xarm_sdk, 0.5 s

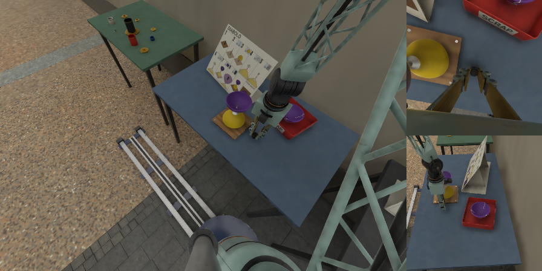R 498 365 56, 0 0 -100, 9 -100 0, 24. Camera 24 258 758, 33 35 -88, 73 -68 0
arm.set_servo_cartesian([498.3, 365.2, 56.4, -179.9, 0.0, 5.1])
arm.set_gripper_position(116)

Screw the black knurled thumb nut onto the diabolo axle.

arm.set_servo_cartesian([498.2, 364.9, 159.0, -180.0, -0.1, 15.4])
arm.set_gripper_position(0)
